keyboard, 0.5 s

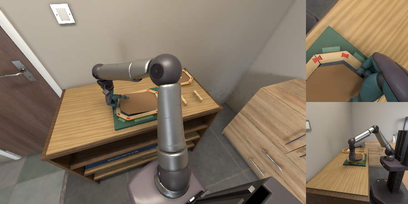R -193 532 480, 62 75 23, -71 66 -25, 41, tips 9 -6 123, 17 55 125, 6 45 62, -10 43 56, -21 42 51. Base. Camera 602, 0 73 68, 100 0 0

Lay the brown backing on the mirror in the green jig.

> a7 f1 s2 k6 j16 x1 thumb 0 -1 0
